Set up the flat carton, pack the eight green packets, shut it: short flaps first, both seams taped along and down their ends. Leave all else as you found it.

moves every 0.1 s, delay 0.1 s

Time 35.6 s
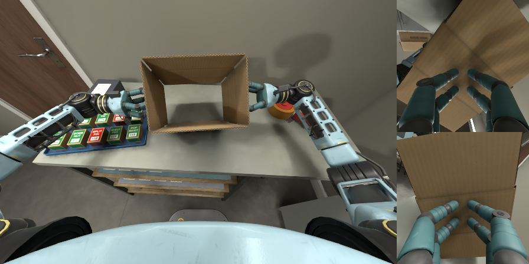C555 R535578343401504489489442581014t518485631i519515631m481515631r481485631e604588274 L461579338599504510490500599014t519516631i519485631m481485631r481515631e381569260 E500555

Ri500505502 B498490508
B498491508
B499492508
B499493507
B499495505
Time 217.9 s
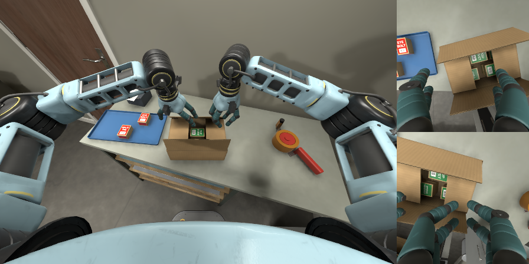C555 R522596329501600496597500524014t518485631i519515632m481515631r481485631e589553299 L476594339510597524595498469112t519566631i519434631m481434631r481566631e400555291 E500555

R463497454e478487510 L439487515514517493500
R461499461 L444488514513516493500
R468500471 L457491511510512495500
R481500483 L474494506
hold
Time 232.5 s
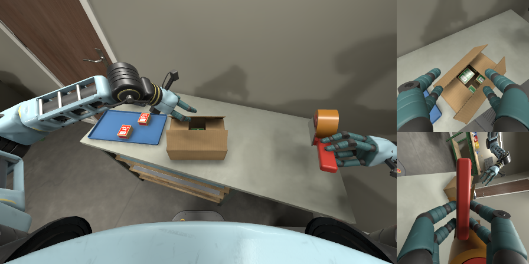C555 R598588304406522527488407534015t519485630i519516631m481515631r481484631e626546223 L486586340547577544568500427077t519546631i519453631m481453632r481547632e391558284 E500555

R460460555500507535500
R460460558497506534500
R460460560495505533500
R461461562491505532500
R462463563489504531500
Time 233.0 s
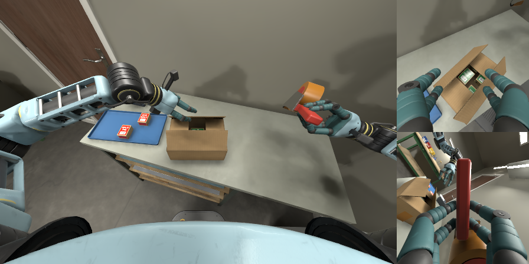C555 R583573326409481535532412536015t519485630i519516631m481515631r481484631e628550237 L486586340547577544568500427077t519546631i519453631m481453632r481547632e391558284 E500555

R462464564485504530500
R461466565482503529500
R459469565479502527500e485507553
R455472564477500526500e481505553
R449474560475498524500e478504551
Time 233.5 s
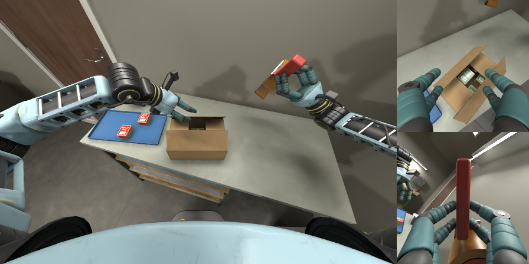C555 R567557356427453549568449552015t519485630i519516631m481515631r481484631e623554262 L486586340547577544568500427077t519546631i519453631m481453632r481547632e391558283 E500555

R445477555475496522500e475502549
R445480546477495519500e474503544
R451483537480496516500e475502538
R466489523486497510500e483501524
Re490499514
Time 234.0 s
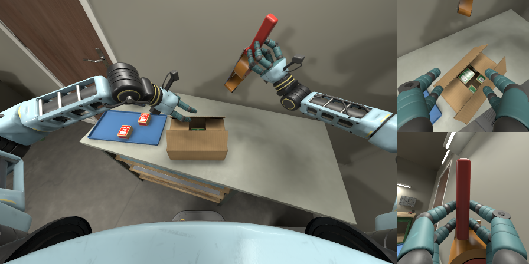C555 R546549378438452561574490567015t519485630i519516630m481515631r481484631e614555278 L486587339547577544568500427077t519546631i519453631m481453632r481547632e392558283 E500555

hold
Rt500529484r500544465
hold
hold
B500502497
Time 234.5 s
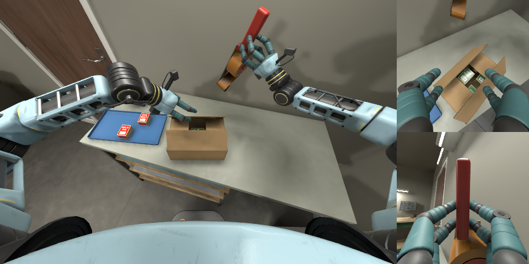C555 R544548379438453563573495568015t519485630i519516630m481515631r481484631e613554279 L486586339547577544568500427077t519546631i519453631m481453632r481547632e392558283 E500555

B499509490
B498519480
B498529469
B498538459
B497546450
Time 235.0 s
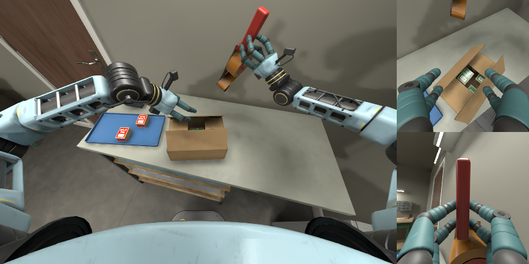C555 R543548379438453563573495568015t519485630i519516630m481515631r481484631e612554279 L485586339547577544568500427077t519546631i519453631m481453632r481547632e390558283 E500555

B497552443
B497557437
B497561432
R499499499501500500500 B498564429
R498498499 B498566428
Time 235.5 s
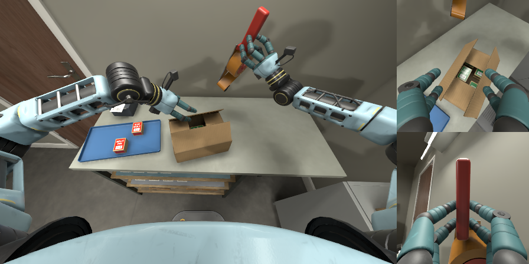C555 R544548380438453563573495568015t519485630i519516630m481515631r481484631e613555280 L486586340547577544568500427077t519546631i519453631m481453632r481547632e391558284 E500555

B497566429
B497563431
B498559435
B498555440
B497549446
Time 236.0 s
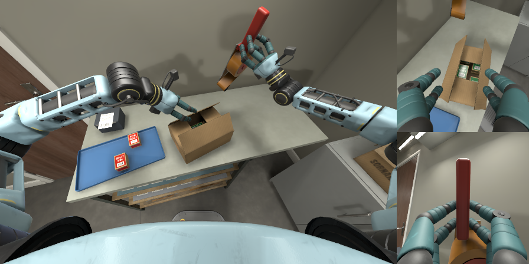C555 R544548380438453563573494568015t519485630i519516630m481515631r481484631e614555280 L486586340547577544568500427077t519546631i519453631m481453632r481547632e393558284 E500555

B497541454
B498532464
B499523475
B499514485
hold
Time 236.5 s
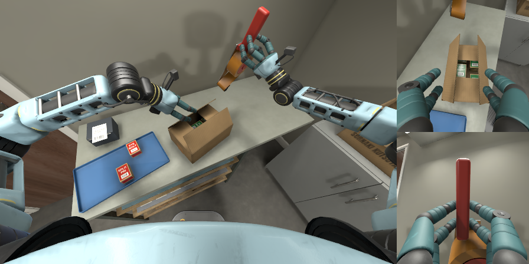C555 R544548380438453563573494568015t519485630i519516630m481515631r481484631e615555280 L486586340547577544568500427077t519546631i519453631m481453632r481547632e393558284 E500555

hold
hold
hold
R498498498
Rt500528485
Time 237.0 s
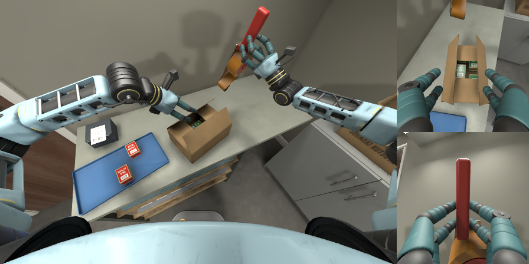C555 R544548380438453563573494568015t519485630i519516630m481515631r481484631e613555279 L486586339547577544568500427077t519546631i519453631m481453632r481547632e391558283 E500555

hold
hold
hold
R502512503495501495500 L500510494500501500500
R504526509490502491500 L500522491
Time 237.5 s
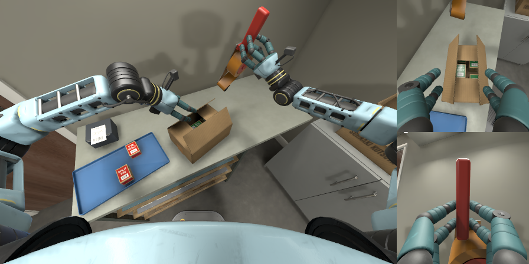C555 R544548380438453563573494568015t519485630i519516630m481515631r481484631e613554279 L486586339547577544568500427077t519546631i519453631m481453632r481547632e391558283 E500555

R506538513486503487500 L500532488500502500500
R506542513485503486500 L501536488
R502542507489502489500 L500538490501502500500
R496541500493501493500 L500539492
R491539493 L500539495
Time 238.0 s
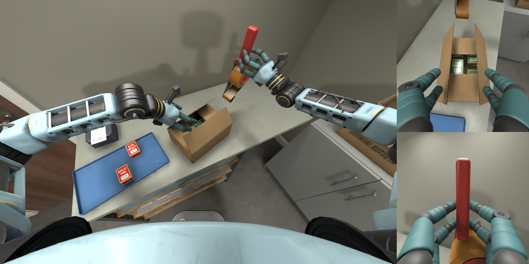C555 R546563385435475571574494566015t519485630i519516630m481515631r481484631e614554279 L486599336548577543567500425077t519546631i519453631m481453632r481547632e390563281 E500555

R487538489e494513505 L499540497
R487538487499501499500 L499541498
R486537487 L499541498m500501500
R485531487 L499534498r500498500
R484523487500500500500 L499527498
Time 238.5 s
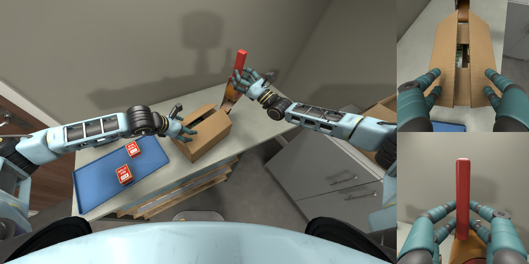C555 R541580381435479573575495566015t519485630i519516630m481515631r481484631e612560281 L487615335548576543566500425077t519546631i519453631m481452631r481548631e391569279 E500555

R486514488498500502500 L499519499m500502500
R487507489496501504500
R490502492493502507500
R492500494491503510500
R493499495490504513500
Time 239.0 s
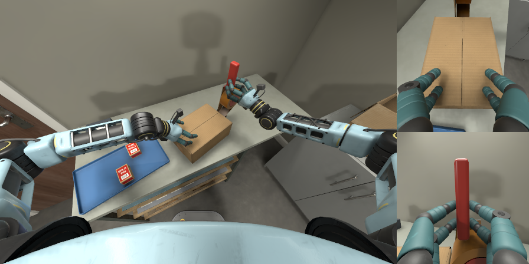C554 R536587377436479574576500565015t519484630i519515630m481516631r481485630e611564281 L487620336549576543566500425077t519546631i519453631m481453631r481546631e391571279 E500555

R494498495489504514500m500454465r500540468 Lr500501501
R493496495489503513500
R493492495490502511500m500451463r500536471 Lr500502501
R493485495r500534473
R493477494497500504500e504491498
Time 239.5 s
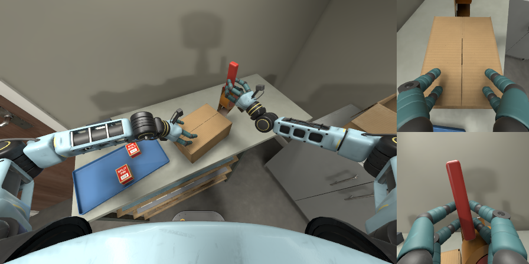C555 R535586376444480580578518559015t517484630i519515630m481523632r481492628e611566279 L486620335549576542566500425077t519546631i519453631m481453631r481546631e391571278 E500555

R493473494500499501500m500447462r500532475 Lm500500501r500502501
R494474495502498498500
R496480496505496494500 Lr500503501
R498485497508495490500
R499489497510495487500
